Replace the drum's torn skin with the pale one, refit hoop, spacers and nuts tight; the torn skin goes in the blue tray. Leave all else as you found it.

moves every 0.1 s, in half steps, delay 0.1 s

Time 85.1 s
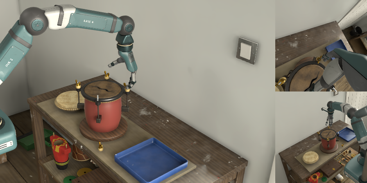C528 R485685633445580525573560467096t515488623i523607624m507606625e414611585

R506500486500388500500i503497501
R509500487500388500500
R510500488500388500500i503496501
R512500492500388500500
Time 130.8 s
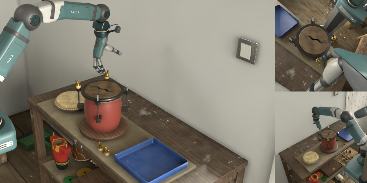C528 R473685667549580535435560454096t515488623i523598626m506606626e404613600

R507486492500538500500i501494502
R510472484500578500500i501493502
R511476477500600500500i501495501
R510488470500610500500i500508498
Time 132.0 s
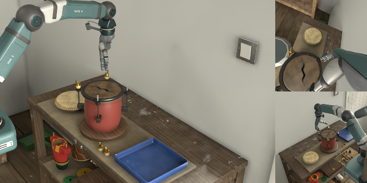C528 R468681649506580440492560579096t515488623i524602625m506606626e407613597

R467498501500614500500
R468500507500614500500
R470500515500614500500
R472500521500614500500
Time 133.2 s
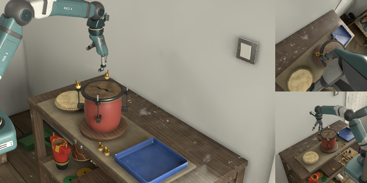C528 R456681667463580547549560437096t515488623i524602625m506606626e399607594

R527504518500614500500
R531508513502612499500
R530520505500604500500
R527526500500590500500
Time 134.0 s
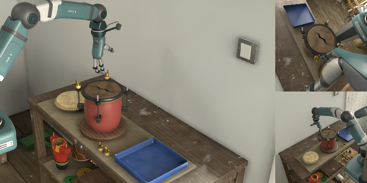C528 R468685670530580552460560431096t515488623i524603625m506606626e402611599

hold
R499500498500494500500
R496500493500460500500
R495500489500422500500
R491500487500404500500
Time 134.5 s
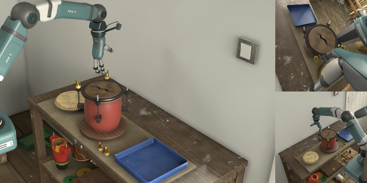C528 R467685670523580556470560426096t515488623i524603625m506606626e402611599

R488500486500400500500
R490500485500400500500i502504499
R493498486500400500500i502505499
R495498487502398499500i502505498
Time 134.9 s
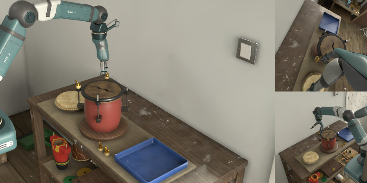C528 R463685667480580556527560425096t515488623i522603625m506606626e402609596

R499500485502398499500i503504499
R501500484500398500500
R501500484500398500500i500501500
R503500485500400500500
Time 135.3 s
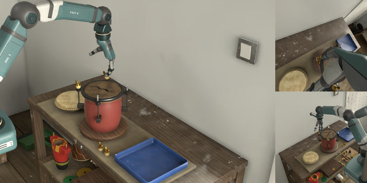C528 R461685663446580527571560464096t515488623i525607624m506606626e404610595

R506500486500400500500
R506500486500400500500
R509500487500400500500
R511500490500400500500
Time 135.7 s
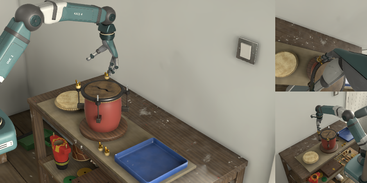C528 R462685658442580483577560522096t515488623i524605625m506606626e407612597

R512500492500400500500
R512500494500412500500
R512500496500428500500
R508500498500446500500
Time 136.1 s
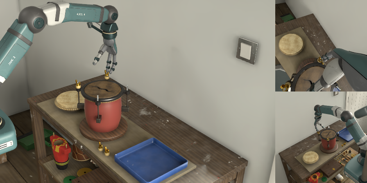C528 R465685655468580449543560567096t515488623i524605625m506606626e409615599

R506500499500462500500
R504500498500480500500
hold
hold
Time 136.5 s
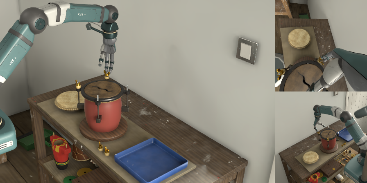C528 R467685654484580442521560577096t515488623i524605625m506606626e409616600

hold
hold
R500478500t500515502i500489501m500489500
R500460500t500517502i500487501m500488500
R498472501503506496500t500515501i500488500m500489500
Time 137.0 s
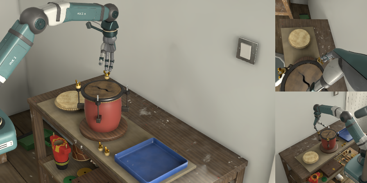C528 R468682654484580442521560577090t515495624i524599626m506601626e409616600

R499494503507510492500t500510500i500491500m500489500
R500504504511512490500t500509500i500489500m500488500
R501506506514514488500t500511500i500489500m500488500
R501508506516518487500t500511500i500490500m500488500
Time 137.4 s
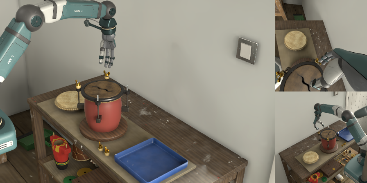C528 R468681655485584448530554579061t515509625i524585626m506586626e407613598

R501510506520520486500t500509500i500490500m500488500
R501510506523522484500t500502500i500495500m500494500
R500512509525522483500t500502500i500495500m500495500
R500512509526522485500t500501499m500498499
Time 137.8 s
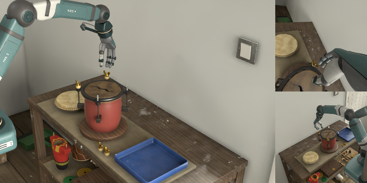C528 R468683657488592463548537579041t515518625i524575626m506575626e401607592

R500512509526524485500t500506499i500496499m500496499
R501512506527522486500t500502499i500498499m500498499
R500510504525518487500t500501500i500500499m500500501
R500510504521516489500i500501500m500501500
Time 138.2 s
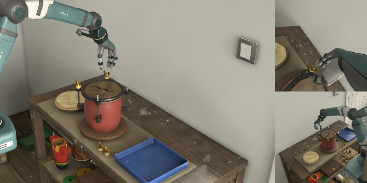C528 R468686660494598484564516575034t516522624i524571625m506571625e396602587

R500510504521514492500
R500508504517512494500
R500506504513508495500
R499504503507504496500
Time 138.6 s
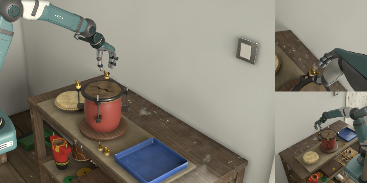C528 R469688661499600498572502570036t515521624i524572625m506572625e393600584

hold
hold
R500512500
R500526500
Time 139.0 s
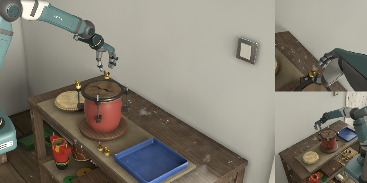C528 R469689661500600500572500569036t515521624i524572625m506572625e392600583

R500534500
R500534500
R500532500
R500530500
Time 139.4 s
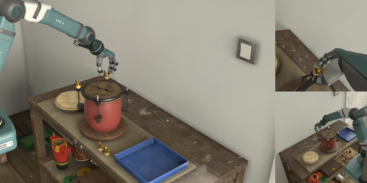C528 R468696662500600500572500569036t515521624i524572625m506572625e394601585

R500520500
hold
hold
hold
Rt500505500i500496500m500496500
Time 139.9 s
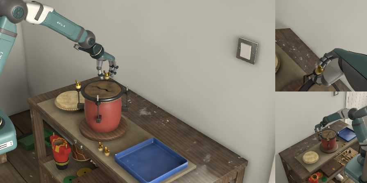C528 R469699662500600500572500569036t515521624i524572625m506572625e395602587

hold
hold
Rt500504500i500496500m500496500
Rt499504500m500496500
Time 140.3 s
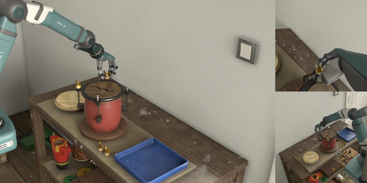C528 R469699662500600500572500569028t516526624i524568625m506569625e395602587

Ri500496500m500496500
Rt500504500i500496500m500496500
Rt500504500i500496500m500496500
Rt500504500i500496500m500496500
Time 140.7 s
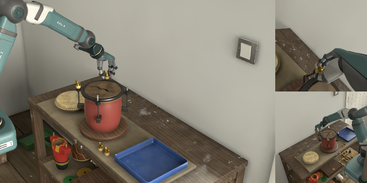C528 R469699662500600500572500569019t515530624i524564625m506564625e395602587

Rt500504500i500496500m500496500
Rt500499500i500496500m500501500
Rt500503499i500500499m500499500
Rt501507498i499499499m500498499
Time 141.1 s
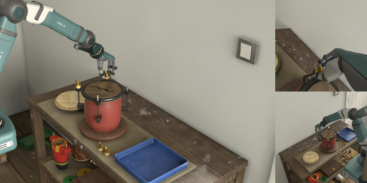C528 R469699662500600500572500569016t515530625i524560625m506562625e395602587

Rt501509497m500496498
R500496500t500505499m500497499
R500488500
R500476500t500504499i500498500
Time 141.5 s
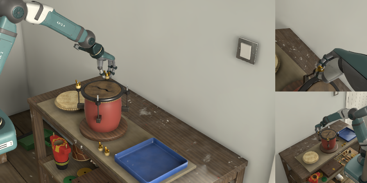C528 R469699662500600500572500569014t516533624i523561625m506562625e395602586

R500466500t500505499m500496499
R500460500
R502458499
R500468500
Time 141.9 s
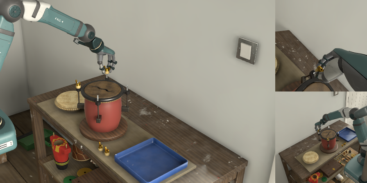C528 R469691662500600500572500569014t515533624i524561625m506562626e393600585

R500484500
R500496500
hold
hold
R480494497500498500500
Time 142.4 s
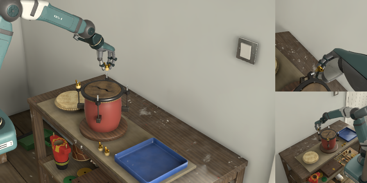C528 R469688661500600500572500569014t515533624i524561625m507562626e392600583

R458490492500496500500
R429490484500492500500
R410496481500490500500
R402500480500488500500t500506498m500496498
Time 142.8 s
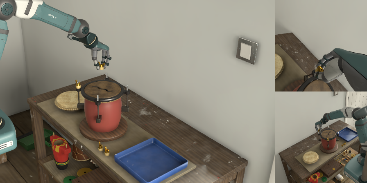C528 R460687660500600500570500571014t515533624i524561625m507562626e386597579

R399500482500486500500t500507498i500498499m500495498
R396500481498484501500t500508498i500497499
R396502481499484503500
R401514481499484503500
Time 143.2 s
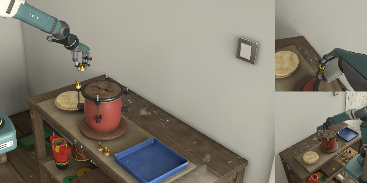C528 R439687655501600500562499578013t516533624i524560625m507562625e375593569

R409532484499484503500
R435562491499488503500
R461586498
R480600501501496502500t500507498i499499500
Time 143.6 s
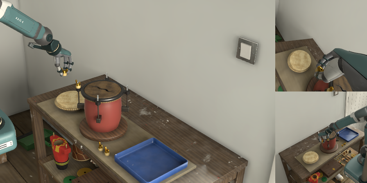C528 R421694651501600500554500584013t515533624i524560625m507562625e369592564

R492604502500498500500t500506498
R498602501m499495498
R500602500t500507498i500497499
R500602500t500508498
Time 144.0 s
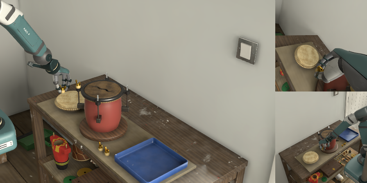C528 R419716652500600500552500585013t515533624i523561625m507562625e378595578

R499602498m500494498
R499594498
R500584500
R500562500
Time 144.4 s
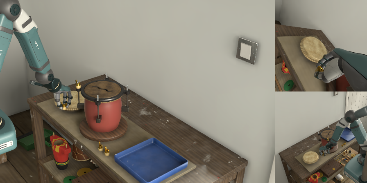C528 R419738652500600500552500585013t515533624i524560625m506562625e389604596

R500542500
R499528498t500507499i499498500m500495498
R499522498t499505499i500499500m500496498
R500512500
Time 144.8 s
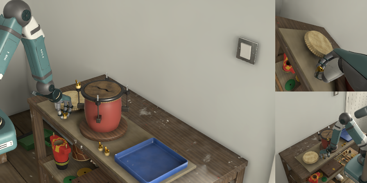C528 R419748652500600500552500585013t515533624i524560625m506562625e394611605

hold
Rt500507498
hold
Rt500505499m500497499
Rt500501500m500499500
Rt500499500i500501500m500501500
Rt500497500i500504500m500503500
Rt500495500i500506500m500505500
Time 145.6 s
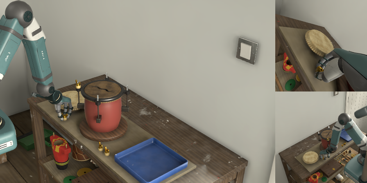C528 R419750652500600500552500585014t515532625i524560625m507562625e395612606

Rt500490500i500509500m500509500
Rt500490499m500506500
Rt500491499m500503500
Rt500496500
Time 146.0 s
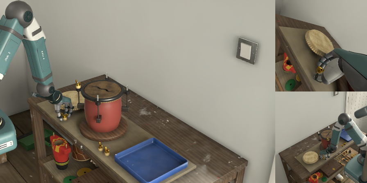C528 R419750652500600500552500585030t515524625i524568625m507570625e395612606

Rt500501500
hold
Rt500503500
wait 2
R500474500t500488500i500513500m500513500
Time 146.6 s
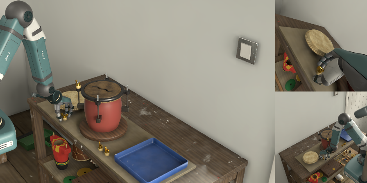C528 R419750652500600500552500585032t515523624i524570625m507570625e395612606

R500444500t500475500i500525500m500525500
R499414498t500466499i500533499m500534500
R500392500
R500380500
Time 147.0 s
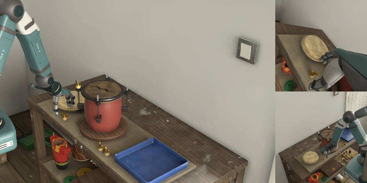C528 R419736652500600500552500585087t515496625i524599626m507598626e390605597

R500374500i499504499
R500372500
R500370500
R501370497499508507500
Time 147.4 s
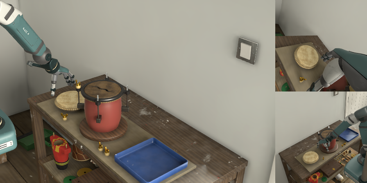C528 R419712651500600500552500585096t515488623i524606624m507606625e376594575

R501380493499520516500
R501412484501546533500
R502448477502574548500
R504472478501588555500
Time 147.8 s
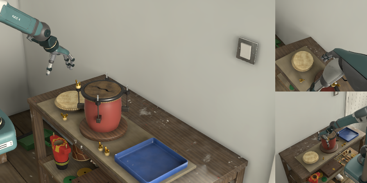C528 R418687649483598504571510570096t515488623i523606624m507606625e366592559

R510484479499594555500
R518488482496596549500
R524488486496596545500
R529490487493598539500
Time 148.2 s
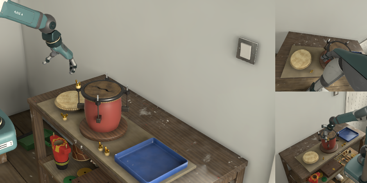C528 R419682646457586526590542510096t515488623i523606624m507606625e366592559

R536492486490600537500
R542496485488600533500
R546498485485598528500
R545500486486586521500
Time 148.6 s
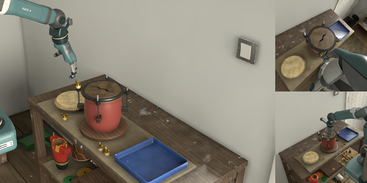C528 R426680644465578551559561447096t515488623i523606624m507606625e371592564

R537502488488568515500
R521504494491538509500
hold
hold
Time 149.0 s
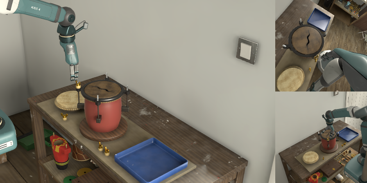C528 R433680642480580557526560424096t515488623i523606624m507606625e376593570

hold
R500512500502502499500
R501522502500506500500
R500528500500504500500
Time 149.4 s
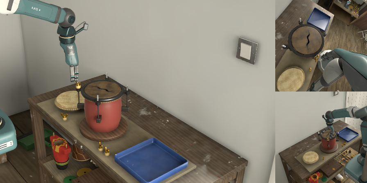C528 R433682642481580557526560424096t515488623i523606624m507606625e376593570

R500528500500494500500
R499518494500454500500
R501506488500412500500
R501500484500392500500
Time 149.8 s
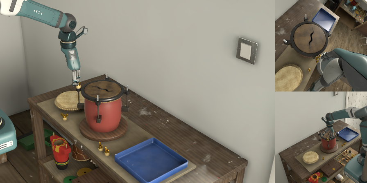C528 R433686642473580554535560428096t515488623i523606624m507606625e378594572

R500498482500388500500
R503498483502388499500i502500500
R507500483502386499500
R511500486500386500500i503498501
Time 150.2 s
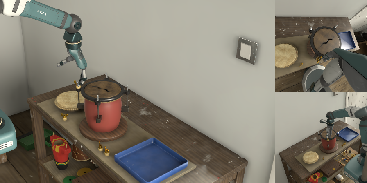C528 R432686636442580517576560477096t515488623i522607624m507606625e380594572

R512500487500388500500
R512500489500388500500i504498501
R513500491500386500500
R515500495500386500500
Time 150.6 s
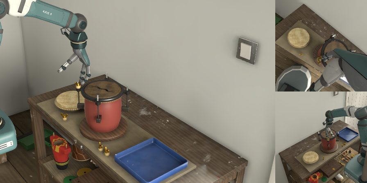C528 R435686631452580463563560549096t515488623i523607624m507606625e384595575

R516500496500386500500i503498501
R516500501500388500500
R516500505500388500500
R513498509500386500500
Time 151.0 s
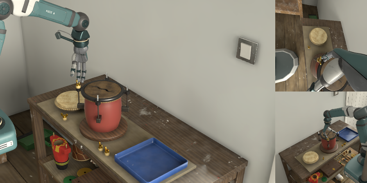C528 R441686629496580440506560580096t515488623i524605624m507606625e386596578

R512498510498386501500
R508500512498386501500
R505500515500388500500
R504500516500388500500
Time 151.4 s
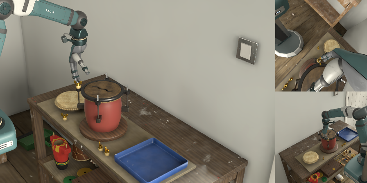C528 R445686633542580457444560557096t515488623i524605625m507606625e386597580

R502500517498386501500i502500500
R497500517498386501500i501500500
R495500516500388500500
R491498513500388500500
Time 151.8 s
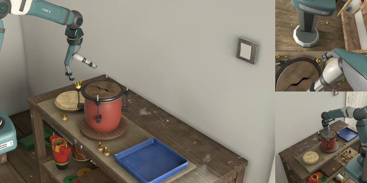C528 R446686639560580503420560496096t515488623i524605624m507606625e384596579

R490500512500394500500i501500500
R493500508500434500500
R497500504500476500500
Ri501500500
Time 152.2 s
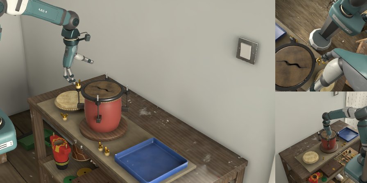C528 R444686642548580537437560452096t515488623i524606624m507606625e381595577

R502500499
R503496496500506500500
R504486491500538500500
R508474485500572500500
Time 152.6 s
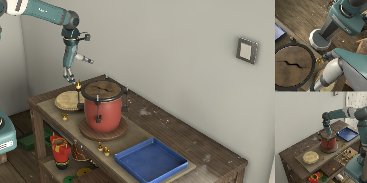C528 R444686642550580534434560455096t515488623i524606624m507606625e381595577

R510476479500596500500
R511486472500608500500i499500500
R507496470500612500500
R500500469500614500500
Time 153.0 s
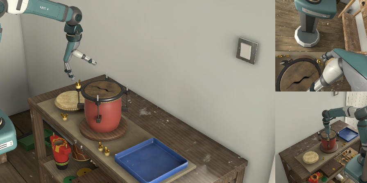C528 R447681635560580492421560511096t515488623i525606624m507606625e382595577

R491500469500614500500
R485498471500614500500
R480498474500614500500
R474500480500614500500
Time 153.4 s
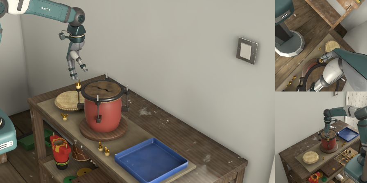C528 R443681627533580450456560567096t515488623i524606624m507606625e383595576

R470502486500614500500
R467500492500614500500
R466500499500614500500
R467500506500614500500
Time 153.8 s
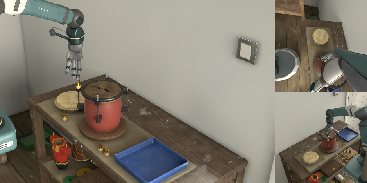C528 R436682624490580441514560579096t515488623i524606624m507606625e381594573

R469500514500614500500
R472498521500616500500
R477498525500616500500
R481500530500614500500
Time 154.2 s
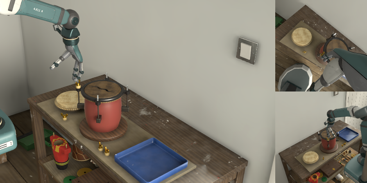C528 R427681629445580475573560533096t515488623i524606624m507606625e377593570

R490500532500614500500
R495500534500614500500
R503500532500614500500
R509500531500614500500
